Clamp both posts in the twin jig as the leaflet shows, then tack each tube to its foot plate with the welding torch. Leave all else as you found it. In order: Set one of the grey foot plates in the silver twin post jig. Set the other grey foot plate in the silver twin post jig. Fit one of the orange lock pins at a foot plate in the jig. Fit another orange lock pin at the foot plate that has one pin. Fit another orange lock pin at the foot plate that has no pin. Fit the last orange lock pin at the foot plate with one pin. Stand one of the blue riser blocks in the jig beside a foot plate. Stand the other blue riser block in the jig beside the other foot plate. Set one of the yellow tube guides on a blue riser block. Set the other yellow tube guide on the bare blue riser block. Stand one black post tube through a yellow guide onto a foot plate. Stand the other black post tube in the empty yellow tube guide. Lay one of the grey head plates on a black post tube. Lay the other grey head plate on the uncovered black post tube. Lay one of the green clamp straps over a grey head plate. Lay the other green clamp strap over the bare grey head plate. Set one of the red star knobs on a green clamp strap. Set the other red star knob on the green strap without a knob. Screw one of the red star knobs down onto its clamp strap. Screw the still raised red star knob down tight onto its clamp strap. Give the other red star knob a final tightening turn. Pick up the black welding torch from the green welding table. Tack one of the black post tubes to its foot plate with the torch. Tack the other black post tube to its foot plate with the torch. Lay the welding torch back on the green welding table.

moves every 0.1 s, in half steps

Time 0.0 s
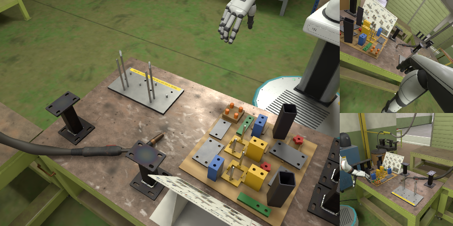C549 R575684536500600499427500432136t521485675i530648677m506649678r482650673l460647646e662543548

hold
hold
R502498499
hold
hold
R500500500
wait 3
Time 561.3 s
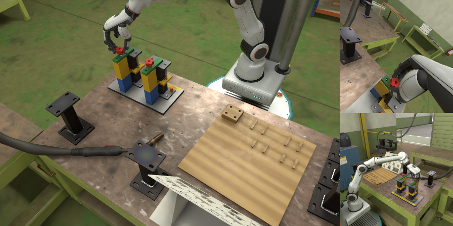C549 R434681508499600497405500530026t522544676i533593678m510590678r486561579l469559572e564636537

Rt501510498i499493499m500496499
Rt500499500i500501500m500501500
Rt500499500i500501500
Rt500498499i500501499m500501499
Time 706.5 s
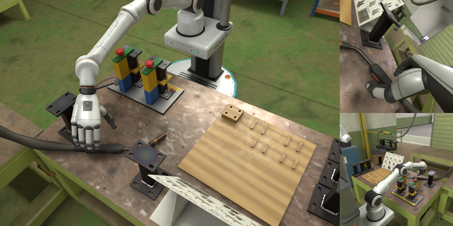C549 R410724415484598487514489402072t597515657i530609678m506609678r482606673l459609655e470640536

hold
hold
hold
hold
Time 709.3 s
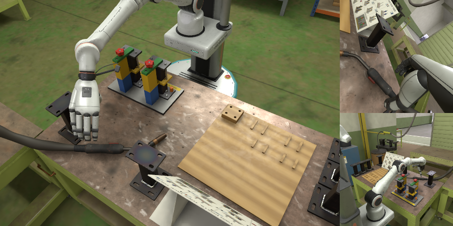C549 R413707420481598490511492401100t522506677i530627678m506627678r482628672l461629654e475626541

R534430570510504502500t499500500l499501500
R537436575510508502500l500502499
R539440579509514505500
R541440583511518504500l500501500
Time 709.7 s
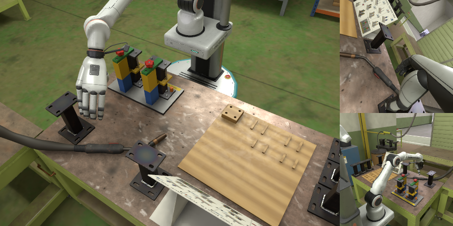C549 R420693436478597496504497400100t522506677i530627678m506627678r482628672l462627655e485607554

R541442580512520505500
R541442580514520506500
R541442580514520506500
R541440578516522505500
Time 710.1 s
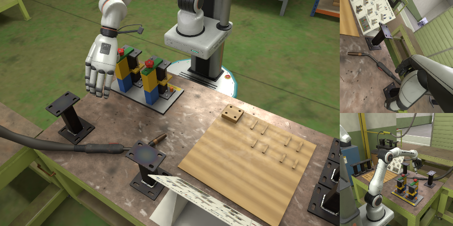C549 R428681454473596507489504401100t521506677i530627678m506627678r482628672l461630654e497594569

R541442578516522505500
R541442578516522505500
R541442578516520505500
R539442579518520505500
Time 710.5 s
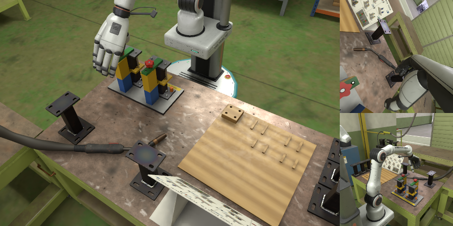C549 R436668472471594520472511405100t521506677i530627678m506627678r482628672l461630654e507588582

R538446577517520503500
R535450567515516504500
R530458557513510503500
R521470543510506502500
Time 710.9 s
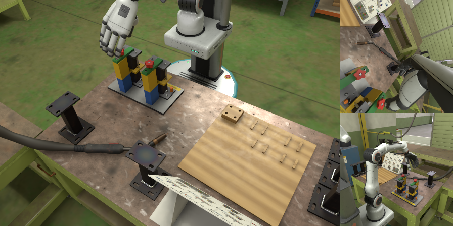C549 R443658487471591530461518410100t521506677i530627678m506627678r482628672l461630654e514586592

R514480529507504501500
R507490514
hold
hold
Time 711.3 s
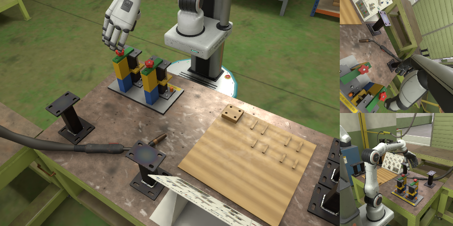C549 R445655491471590533460520411100t521506677i530627678m506627678r482628672l461630654e515585594

hold
hold
hold
hold
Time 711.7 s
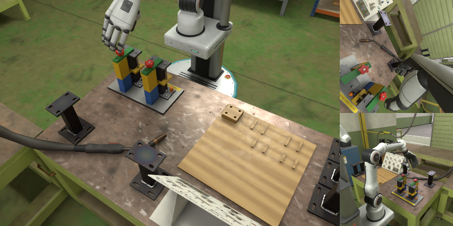C549 R445655491471590534460521411100t521506677i530627678m506627678r482628672l461630654e515585594

hold
hold
hold
hold
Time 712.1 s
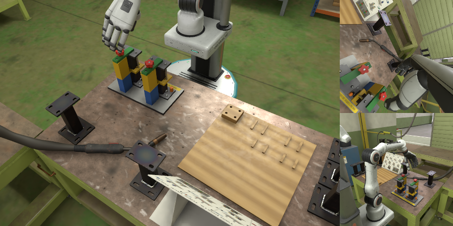C549 R445655491471590534460521411100t521506677i530627678m506627678r482628672l461630654e515585594

hold
hold
hold
hold
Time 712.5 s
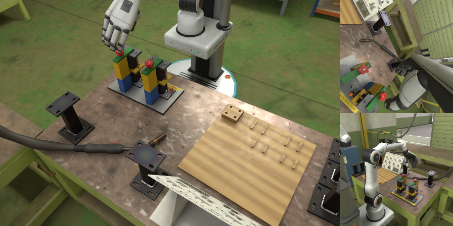C549 R445655491471590534460521411100t521506677i530627678m506627678r482628672l461630654e515585594

hold
hold
hold
hold
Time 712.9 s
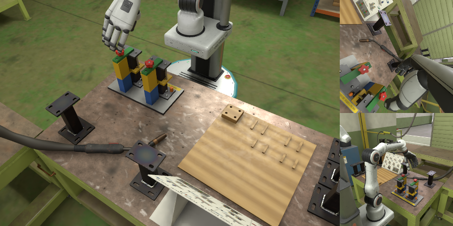C549 R445655491471590534460521411100t521506677i530627678m506627678r482628672l461630654e515585594

hold
hold
hold
hold
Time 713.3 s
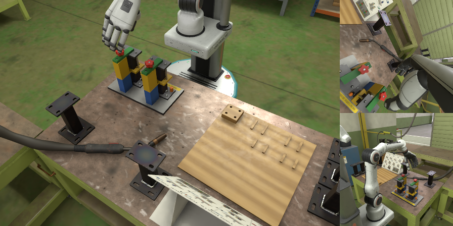C549 R445655491471590534460521411100t521506677i530627678m506627678r482628672l461630654e515585594

R499500503
hold
hold
hold
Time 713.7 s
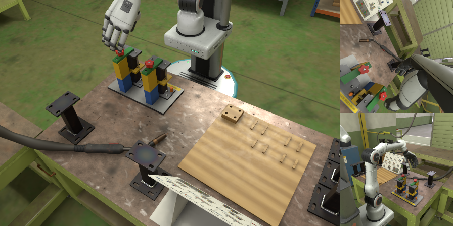C549 R445655491471590534460521411100t521506677i530627678m506627678r482628672l461630654e515585594

hold
hold
hold
hold
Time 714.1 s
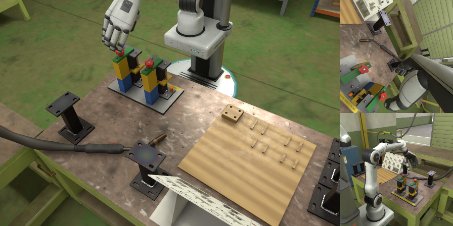C549 R445655491471590534460521411100t521506677i530627678m506627678r482628672l461630654e515585594

hold
hold
hold
hold
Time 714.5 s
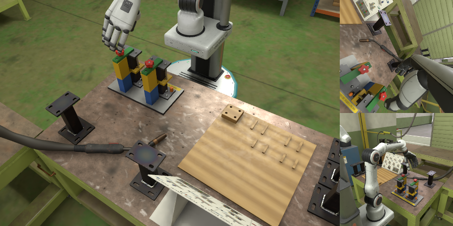C549 R445655491471590534460521411100t521506677i530627678m506627678r482628672l461630654e515585594

hold
hold
hold
hold
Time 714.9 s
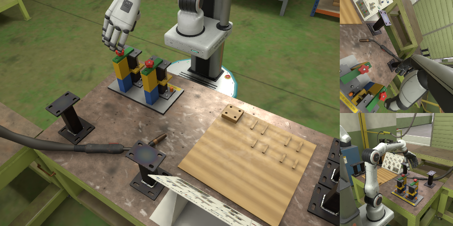C549 R445655491471590534460521411100t521506677i530627678m506627678r482628672l461630654e515585594

hold
hold
hold
hold
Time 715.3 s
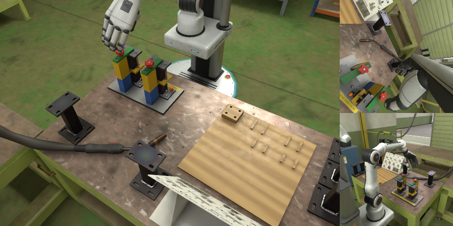C549 R445655491471590534460521411100t521506677i530627678m506627678r482628672l461630654e515585594

done
